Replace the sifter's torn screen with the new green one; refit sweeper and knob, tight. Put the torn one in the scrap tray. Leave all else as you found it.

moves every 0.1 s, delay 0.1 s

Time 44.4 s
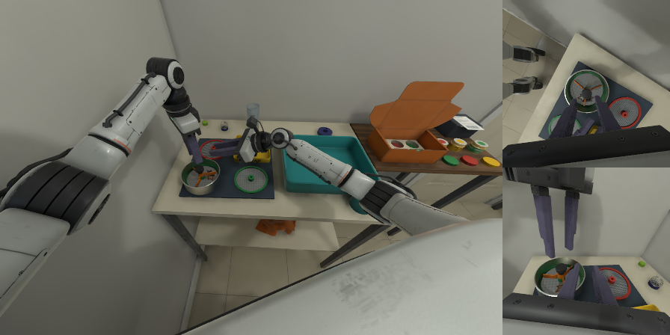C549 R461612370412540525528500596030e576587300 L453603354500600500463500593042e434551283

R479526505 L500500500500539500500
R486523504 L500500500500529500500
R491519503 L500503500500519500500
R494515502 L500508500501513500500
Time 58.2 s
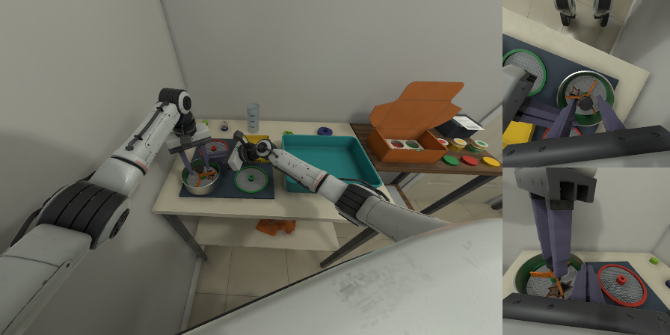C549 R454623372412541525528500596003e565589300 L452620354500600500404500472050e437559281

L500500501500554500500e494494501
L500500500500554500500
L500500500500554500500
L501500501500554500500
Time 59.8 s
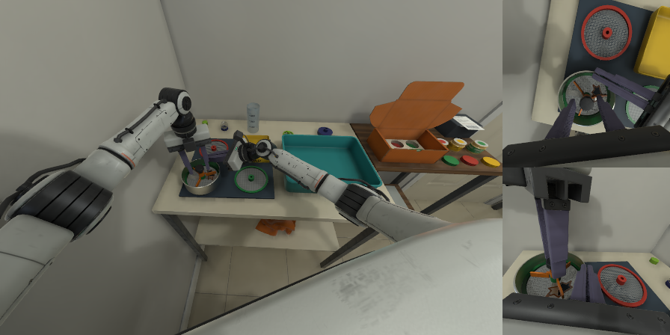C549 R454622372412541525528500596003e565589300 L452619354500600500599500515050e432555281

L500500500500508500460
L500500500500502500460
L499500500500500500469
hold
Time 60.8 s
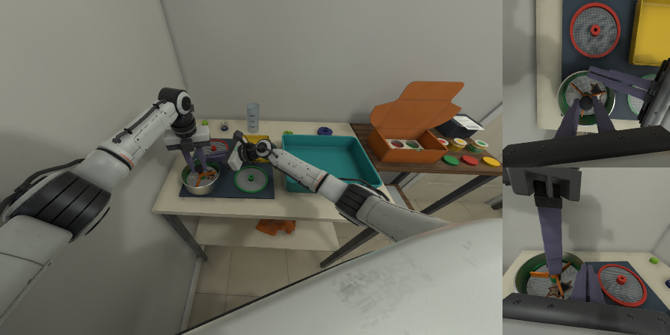C549 R454622372412541525528500596003e565589300 L452619354500600500595500531030e432554281

L499500500500450500500
L499500500500446500500
L499500500500446500500
L499500500500446500500
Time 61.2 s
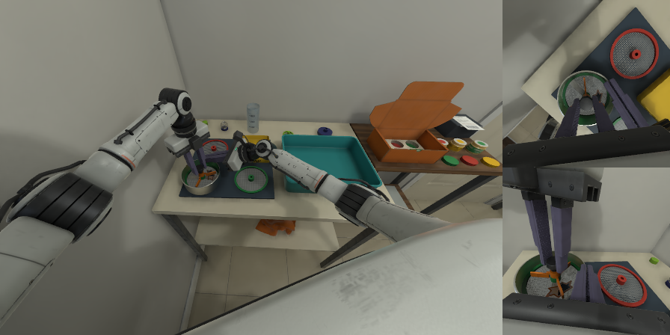C549 R454623372412541526528500596003e565589300 L452620354500600501536500593030e433556281

L499500500500446500500
L499500500500445500500
L499500500500445500500
L499500500500446500500
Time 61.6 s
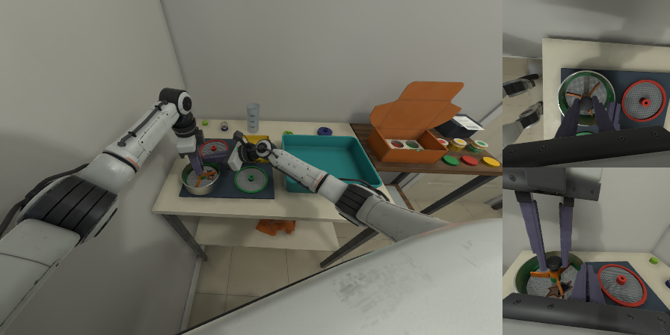C549 R454623372412541525528500596003e565589300 L452620354500600500455499589030e434557281

L499500500500446500500
L499500500500446500500
L500500500500446500500e501500500
L500500500500446500500
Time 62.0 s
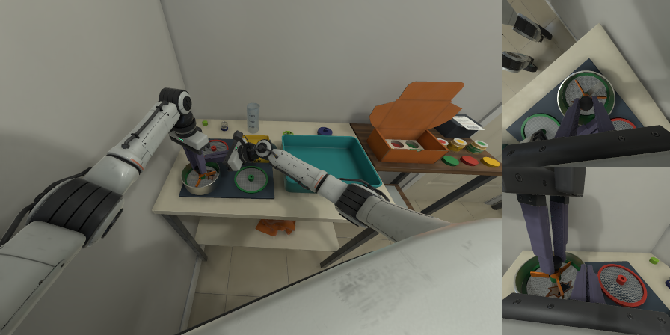C549 R454623372412541525528500596003e565589300 L452619354500600500407499537030e436558281

L500500500500446500500
L500500500500446500500
L500500500500446500500
L500500500500446500500
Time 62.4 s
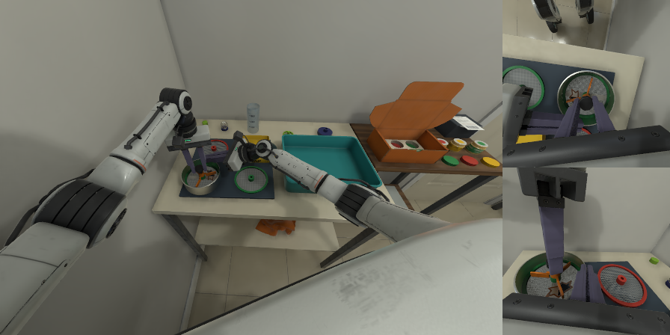C549 R454623372412541525528500596003e565589300 L452620354500600500415500447030e438559281

L500500500500446500500
L500500500500446500500
L500500500500446500500
L500500500500446500500
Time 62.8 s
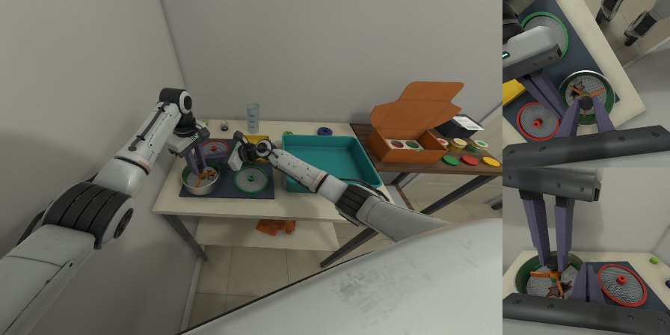C549 R454623372412541525528500596003e565589300 L452619354500600500482500402030e440560280

L500500500500446500500
L500500500500446500500
L500500500500448500500e500502499
L500500500500455500500
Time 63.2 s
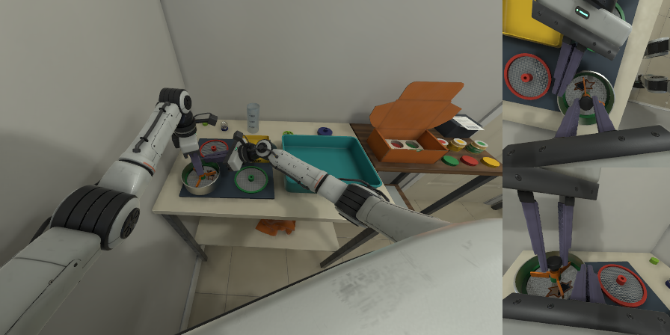C549 R454623372412541525528500596003e565590300 L453619354500600500558500418030e441561280

L499500500500465500520
L499500500500480500500
L499500500500493500500
hold
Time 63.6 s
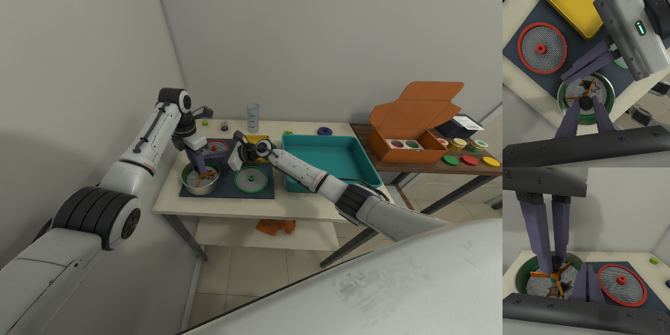C549 R454623372412541525528500596003e565589300 L452619354500600500577500436044e442561280

hold
hold
L501501501500503500500
L501501501500515500500
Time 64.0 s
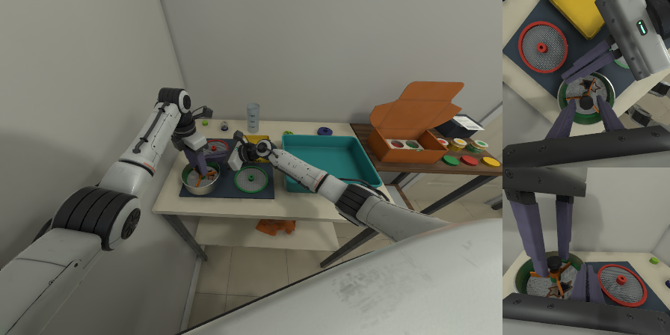C549 R454623372412541525528500596003e565589300 L452619354500600500576500435050e442561280

L501500500500529500500
L500500500500541500500
L499500500500549500500
L499500500500553500500
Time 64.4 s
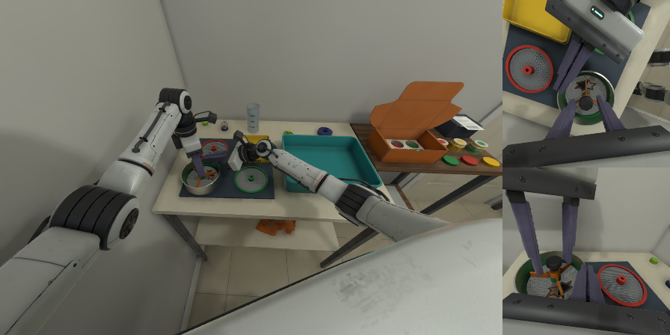C549 R454623372412541525528500596003e565589300 L452619354500600500517500401050e441561280

L500499501500554500500
L501500501500554500500
L500500500500554500500
L500500500500554500500
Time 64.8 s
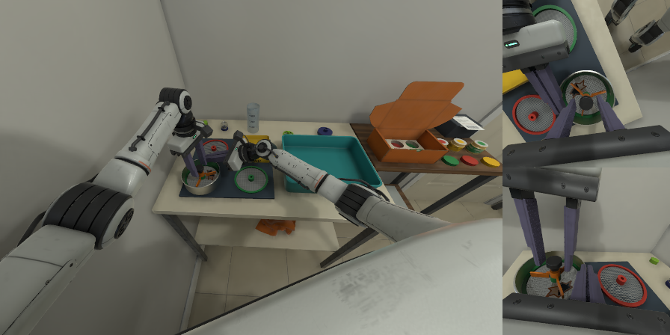C549 R454623372412541525528500596003e565589300 L452619354500600500438500421050e439560280

L500500500499554500500
L500501500499554500500
L500500500500554499500
L500500500500554500500
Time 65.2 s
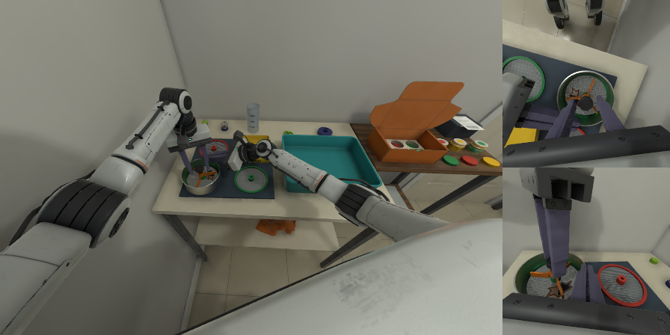C549 R454623372412541525528500596003e565589300 L452619354500600500402500483050e437559281

L500500501500554500500e494494501
L500500501500553500500
L499500500500553500500
L501500500500554500500
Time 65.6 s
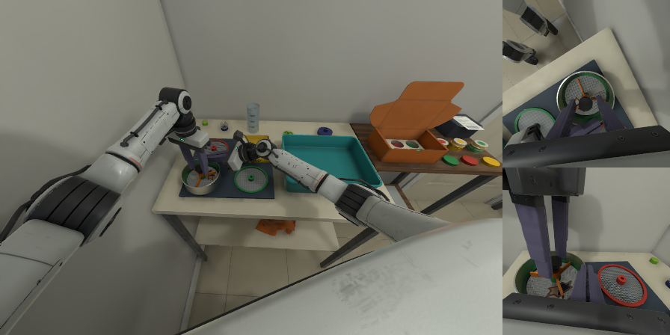C549 R454623372412541525528500596003e565589300 L452619354500600500420500561050e435557281

L500500500500554500500
L500500500500554500500
L500500500500554500500
L500500500500554500500
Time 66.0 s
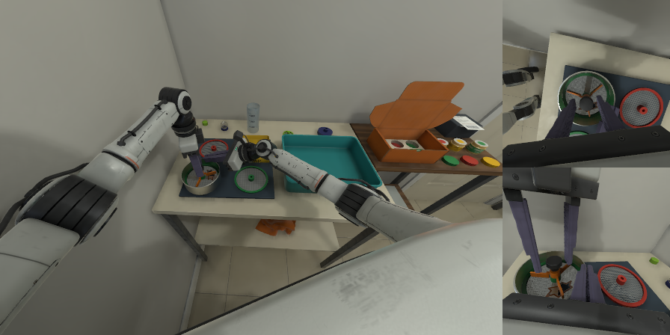C549 R454623372412541525528500596003e565589300 L452619354500600500502500600050e434556281

L500500501500554500500
L500500501500554500500
L500500500500553500500
L500501500500553500500
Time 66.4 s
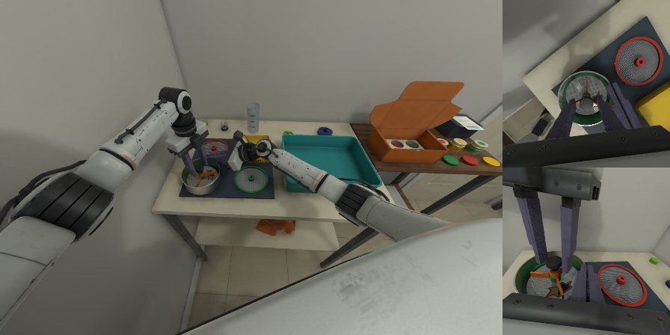C549 R454623372412541525528500596003e565589300 L452619354500600500575500567050e433555281

L500501501500552500500
L500500500500545500500
L500500500500534500460
L500500500500519500460
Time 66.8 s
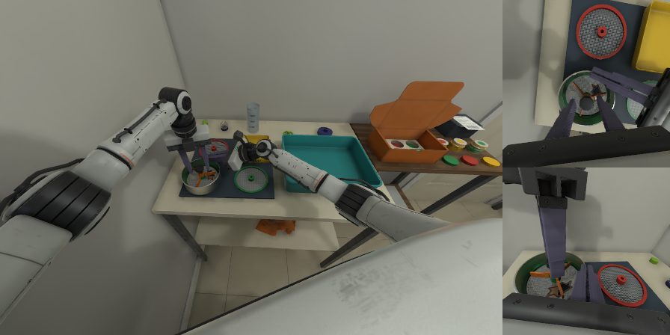C549 R454623372412541525528500596003e565589300 L452619354500600500599500515050e432555281

L501500500500508499460
hold
hold
hold
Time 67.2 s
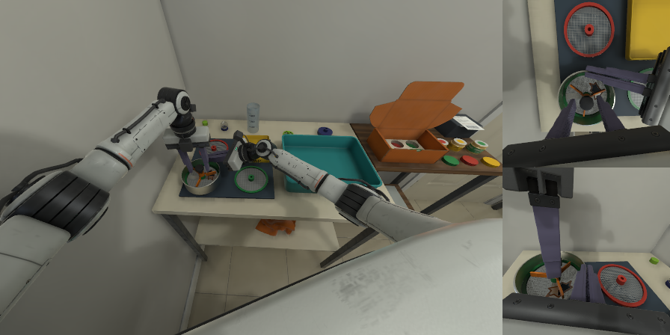C549 R454623372412541525528500596003e565589300 L453619354501600500600499508032e432555281

L500500501500500501460
L499500501500500501490
L499501500500499500490
R500501500 L499501500500499500490
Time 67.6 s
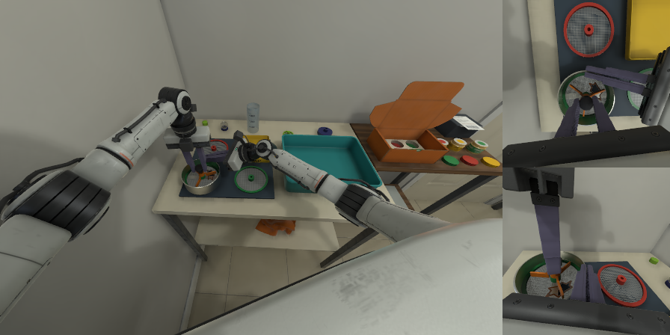C549 R454623372412541526528500596003e565589300 L453619354501600500600499509030e432555281

hold
hold
L499500500500486501500
L499500500500470500500
L499500500499458500500e501498501
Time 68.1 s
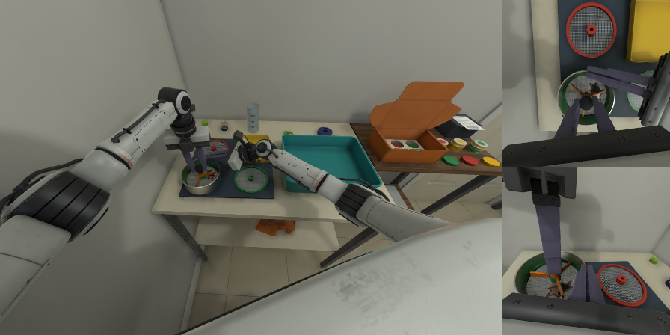C549 R454623372412541525528500596003e565589300 L453619354501600501595499531030e432555281

L499500500499450500500
L499500500500447501500
L499501500500446500500
L499501500499446500500
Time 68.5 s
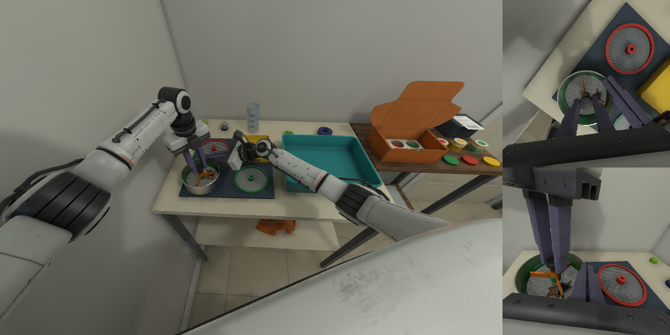C549 R454622372412541526528500596003e565589300 L452619354500600501554499584030e432556281

L499500500499446500500
L499500500499446500500
L499501500500446500500
L499501500500446500500
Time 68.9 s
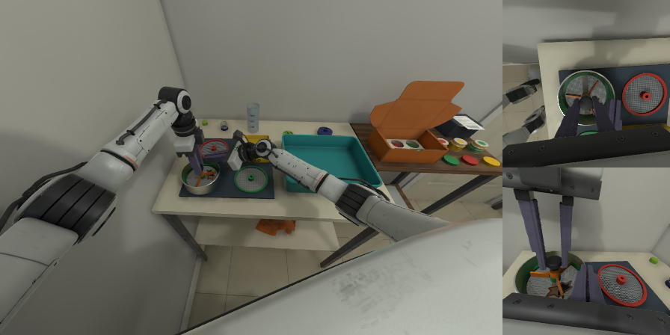C549 R454622372412541526528500596003e565589300 L452619354500600500474500597030e434557281

L499500500499446500500
L499500499499446500500
L499501499500446500500
L499501499500446500500e501501500
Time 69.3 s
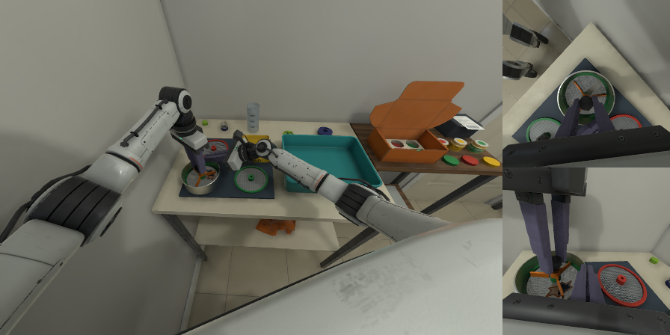C549 R454622372412541525528500596003e565589300 L452619354499600501411499547030e436558281

L499500499499445499500
L500500499499445499500
L500500499499446499500
L500500499500447499500
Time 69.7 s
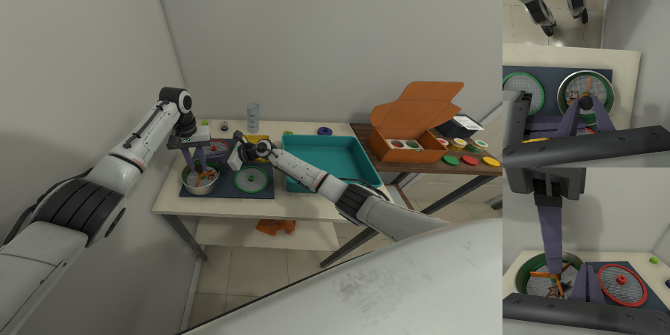C549 R454623372412541525528500596003e565589300 L452619354499600500410499456030e438559281

L500500499500446499500
L500500500500446499500
L500500500500446499500
L500500500500446499500
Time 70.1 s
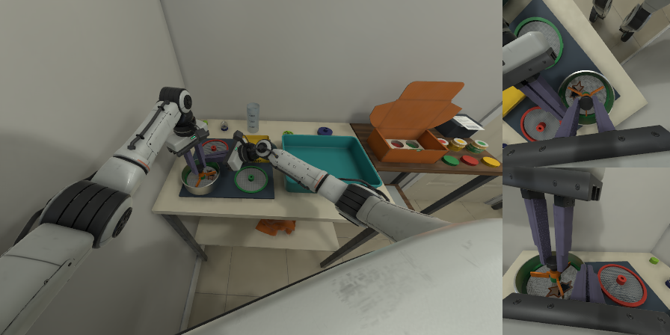C549 R454623372412541525528500596003e565589300 L452619354499600499462499408030e440559281

L500500500500446500500
L500500500501446500500
L500500500501447500500e500505499
L500500500500455500500
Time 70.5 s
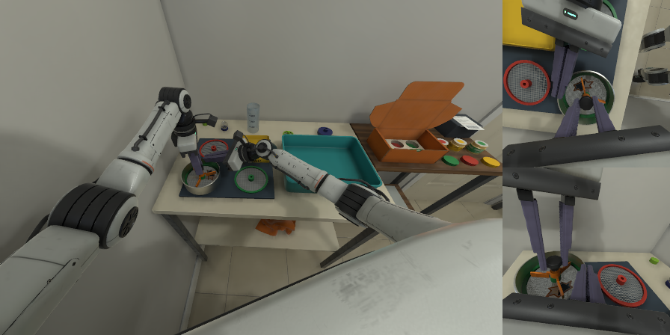C549 R454623372412541525528500596003e565589300 L452619354500600500542499409030e441561280

L500500500500465500520
L500500500500480501500
hold
hold
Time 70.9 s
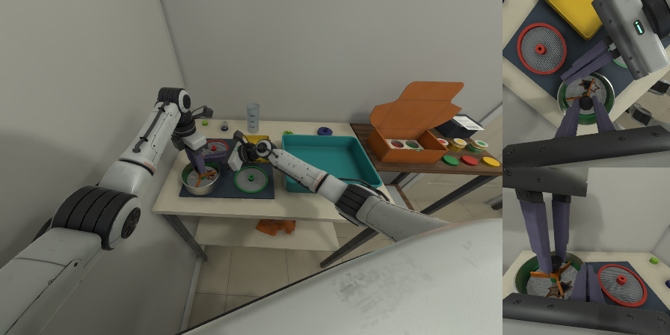C549 R454623372412541525528500596003e565589300 L452619354500600500577500436030e442561280

L500500501500500500500
hold
L501500501501503500500
L500500500501515500500
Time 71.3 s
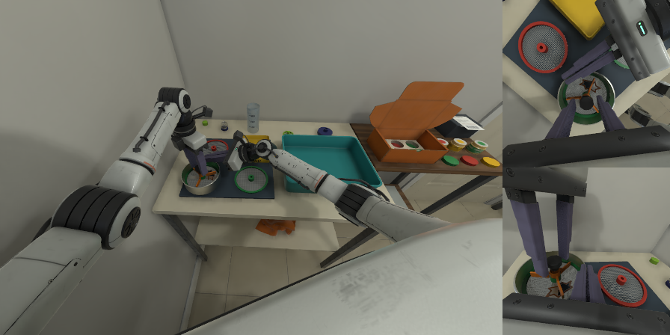C549 R454623372412541525528500596003e565589300 L452619354500600500576500435050e442561280

L500501500500528500500
L500501500499541500500
L500500500500550500500
L500500500500553500500
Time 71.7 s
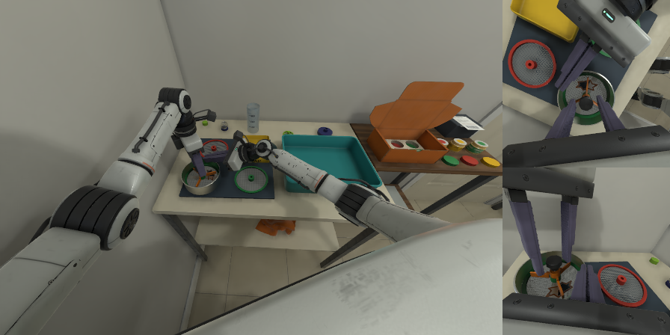C549 R454623372412541525528500596003e565589300 L452619354500600500536500407050e441561280

L500500500500554500500
L500499501500554500500
L500500501500554500500
L500501500500554500500
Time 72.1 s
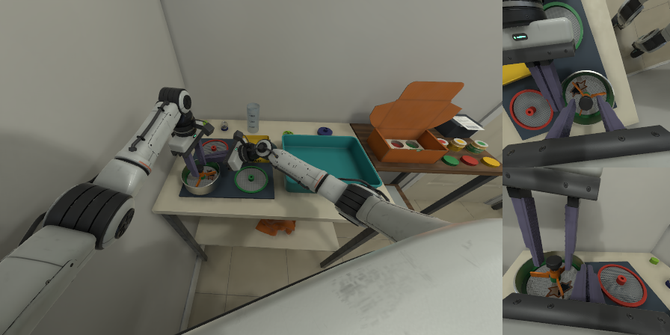C549 R454623372412541525528500596003e565589300 L452619354500600500456500410050e439560281

L500500500500554500500
L500500500500554500500e492495502
L500500500500553500500
L499500500500553500500
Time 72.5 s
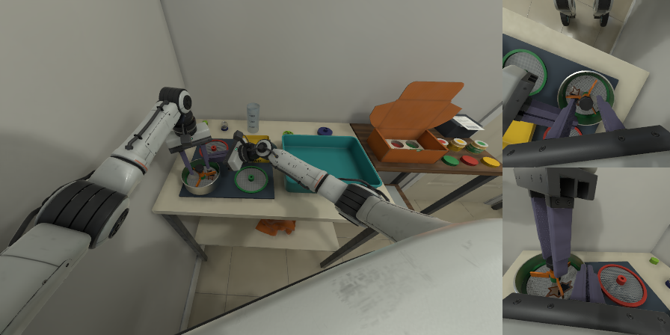C549 R454623372412541525528500596003e565590300 L452619354499600500404500472050e436559281

L500500500499554500500
L500500500499554500500
L500500501500554500500
L500500501500554500500
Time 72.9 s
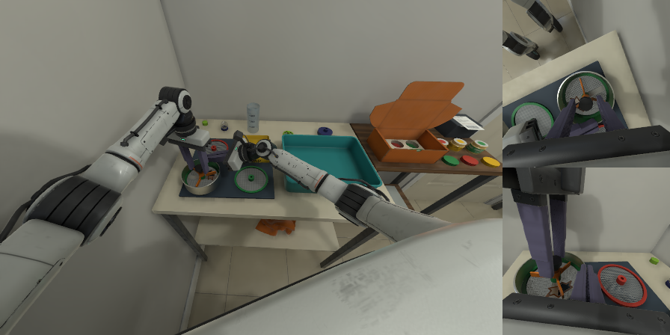C549 R454622372412541525528500596003e565589300 L452619354500600500415500552050e435557281

L500500500500554500500
L500501500500554500500
L500501500500554499500
L500500500500554500500
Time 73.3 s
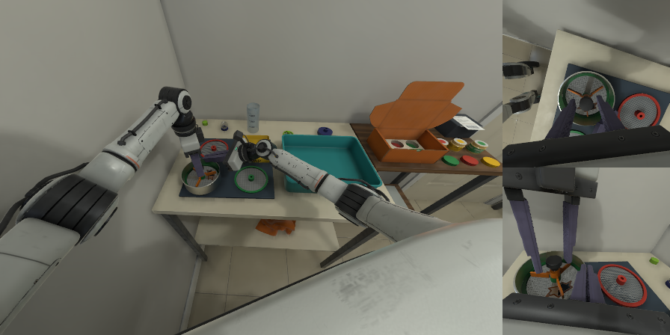C549 R454622372412541525528500596003e565589300 L452619354500600500481500598050e434556281

L500500501500554500500
L500500501500553500500
L500500501500553500500
L500500500500554500500
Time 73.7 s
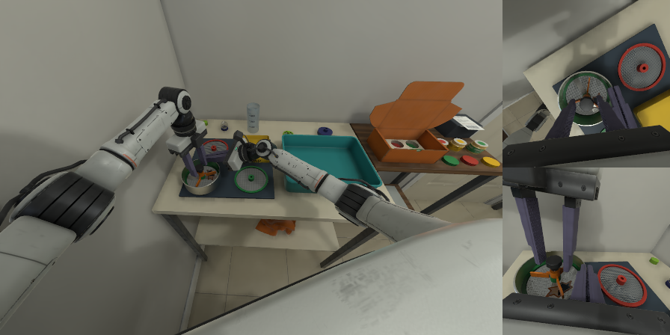C549 R454622372412541525528500596003e565589300 L452619354500600500559500581050e433555281

L500500500500553499500
L500500500500545499500
L500500500500534500460
L500500500500519500460
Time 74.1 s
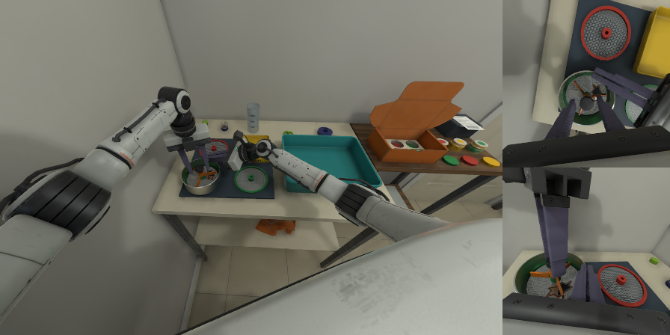C549 R454622372412541525528500596003e565589300 L452619354500600500598500520050e432554281

L500500501500507500460
hold
L501500500500500500460
hold
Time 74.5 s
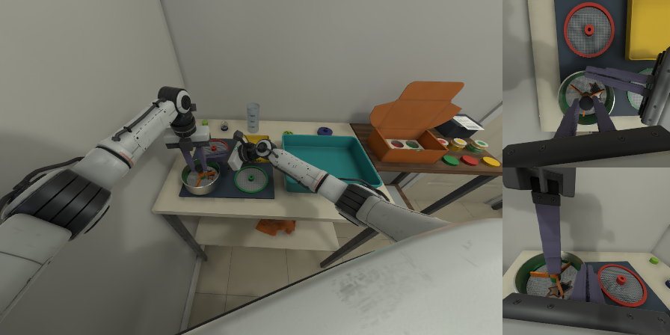C549 R454622372412541525528500596003e565589300 L453619354500600500600500508030e432554282

hold
hold
hold
L499501500500489500500
L499500500500475500500e498499500
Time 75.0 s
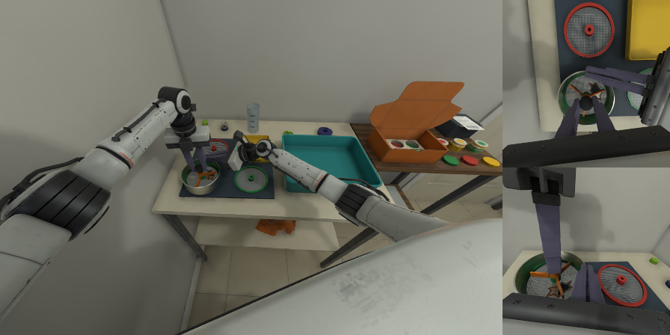C549 R454622372412541525528500596003e565589300 L453619354501600500598499521030e432554281

L499500500500462500500
L499500500500452500500
L500500500500447500500
L500500500499447500500
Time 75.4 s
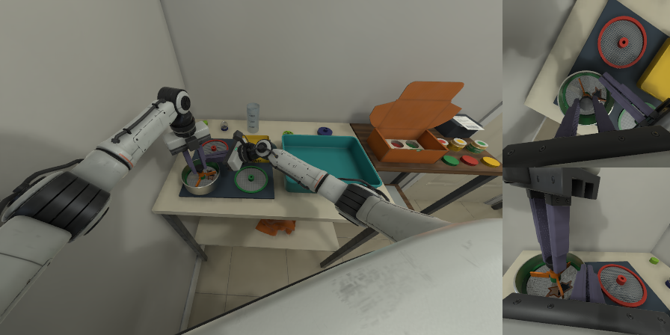C549 R454623372412541525528500596003e565589300 L452619354500600501567499575030e432555281

L500500500499447500500
L500500500500446500500
L499500500500446500500
L499500500500447500500
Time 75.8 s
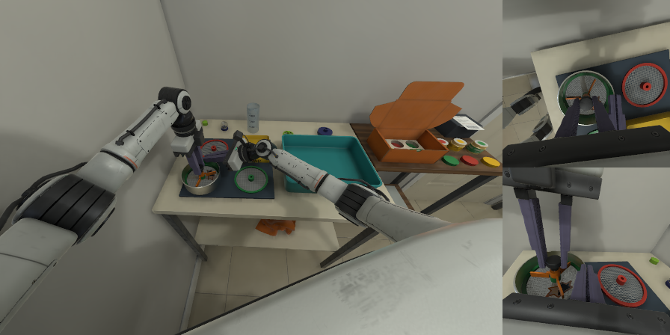C549 R454623372412541525528500596003e565589300 L452619354500600500481500598030e434557281

L500500500500447500500
L500500500500446500500e502500501
L500500500499446500500
L499500500499447499500
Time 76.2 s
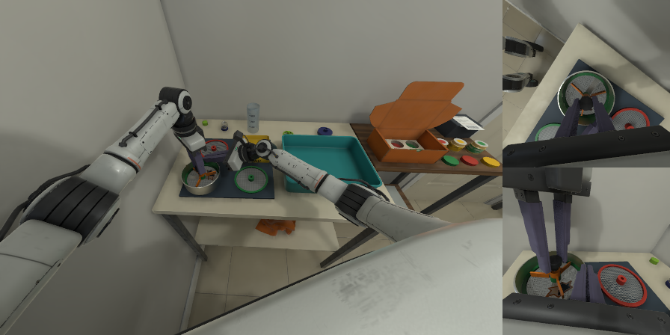C549 R454623372412541525528500596003e565589300 L452619354499600500421499561030e435557281

L499500500500447500500
L500501500500446500500
L500500500500446500500
L500500500500447499500
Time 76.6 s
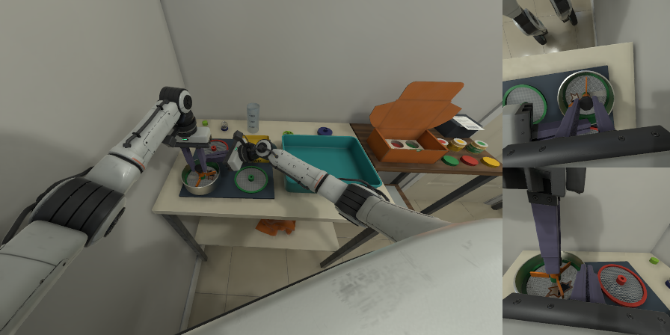C549 R454623372412541525528500596003e565589300 L452619354499600500401499484030e437558281

L499500500500447499500
L500500500500447500500
L500500500500447500500
L500500500500446499500
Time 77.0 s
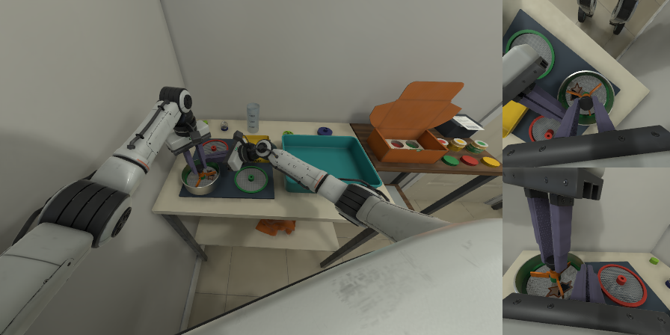C549 R454623372412541525528500596003e565589300 L452619354500600500444499417030e439559281

L499500500500446500500e499502498
L500500500500449500500
L500500500500458500500
R500501501500500500527 L500501500500470500500
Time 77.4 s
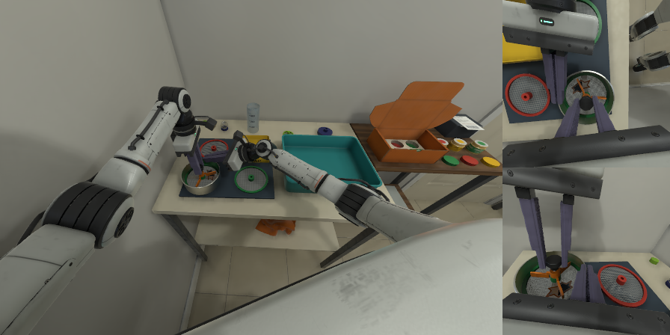C549 R454623372412541525528500596003e565589300 L452619354500600500516500401030e440560281

L500501500500484500500
hold
hold
R500500500
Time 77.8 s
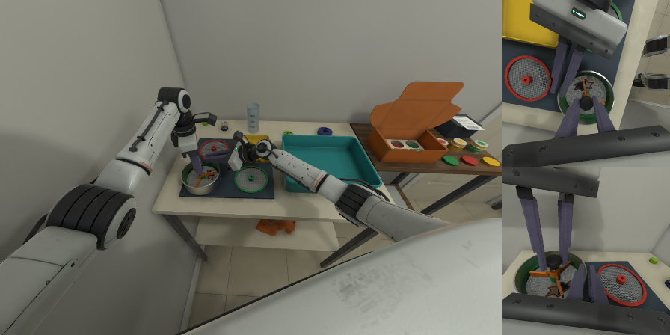C549 R455623372412541525528500596030e565590300 L452619354500600500530500405030e440561280

hold
L500500500
L500498500
L500496500
L500495500
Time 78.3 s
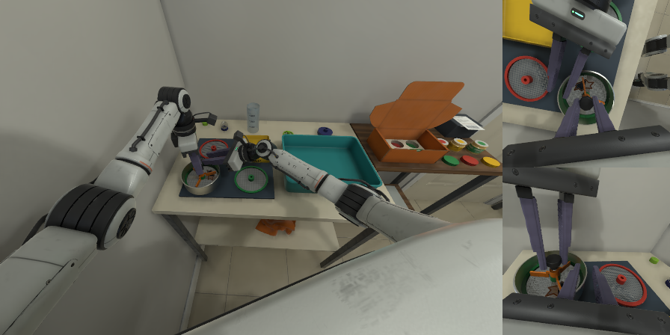C549 R454623372412541525528500596030e565589300 L452618354501600500530500405030e440560280

L500495501
L500496501
hold
hold
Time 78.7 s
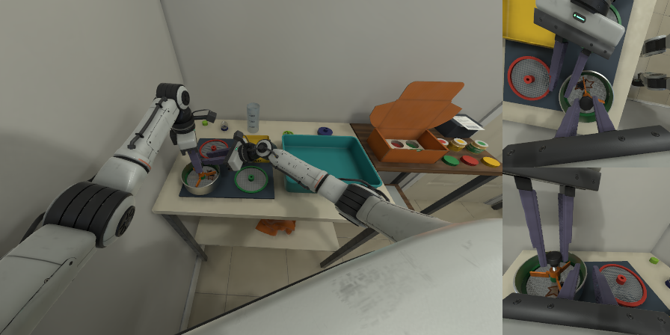C549 R454623372412541525528500596030e565589300 L452616354501600500530500405030e440560281

R502494499 L500492500
R505487498499500499512 L500482503502500501500
R506483493498500496500 L501469513506502501500
R505484487497501492500 L503460524511505501500
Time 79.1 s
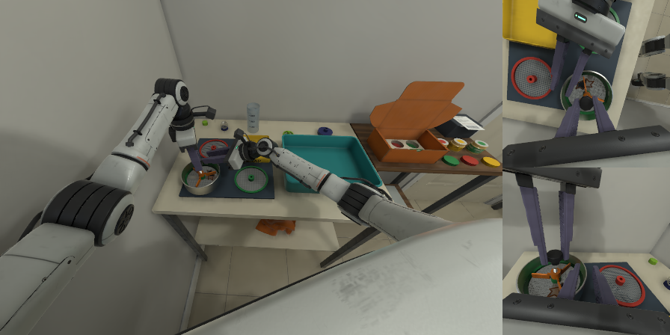C549 R456619371413542525528500596030e569587301 L453611355500600502529502404030e440557281

R503490483496501488500 L505457532515506502500
R500497481495501485500 L505457537517506502500
R498500481495502484500 L504457538518506502500
R498500481495502484500e486491509 L504457538518507502500
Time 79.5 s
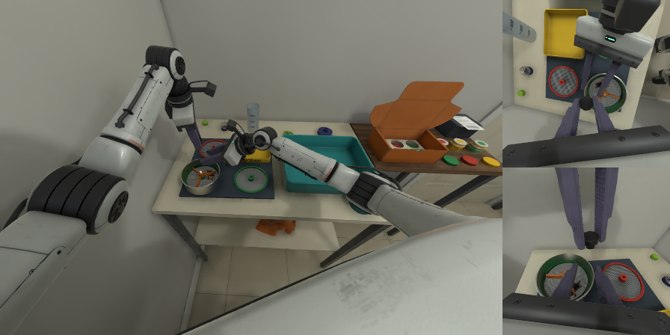C549 R456615363423560524530501595042e570581306 L454592370499597525520525405030e440549283

R498500480495502485500 L505456537518507502500
R498500480495502485500 L506456537518506502500
R499500484496501487500 L506457537517506502500
R499499489497501491500 L505458534516506502500
